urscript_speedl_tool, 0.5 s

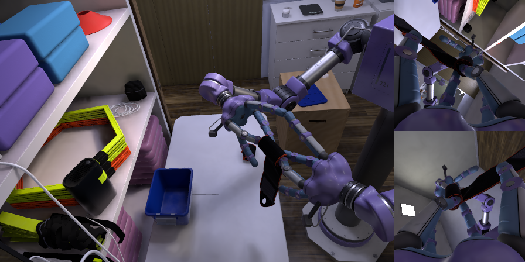R 119 593 537, 53 23 -82, 80 20 57, 2, tips 0 -10 181, 116 0 177, 1 11 183, -121 0 175. L 161 592 470, -53 23 82, -84 -20 -50, 1, tips 0 12 182, 116 0 177, 0 -8 183, -124 0 174. Camera 1140, -10 69 71, 99 15 0

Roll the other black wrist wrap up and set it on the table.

speedl(in_tool([0.000, 0.000, 0.000, 0.00, 0.00, 0.00]), a=5) # right
rq_move(255) # right
set_thumb([0.000, 0.000, 0.000]) # right
set_index([0.000, 0.000, 0.000]) # right
set_middle([0.000, 0.000, 0.000]) # right
set_ring([0.000, 0.000, 0.000]) # right
speedl(in_tool([0.000, 0.000, 0.000, 0.00, 0.00, 0.00]), a=5) # left
rq_move(255) # left
set_thumb([0.000, 0.000, 0.000]) # left
set_index([0.000, 0.000, 0.000]) # left
set_middle([0.000, 0.000, 0.000]) # left
set_ring([0.000, 0.000, 0.000]) # left
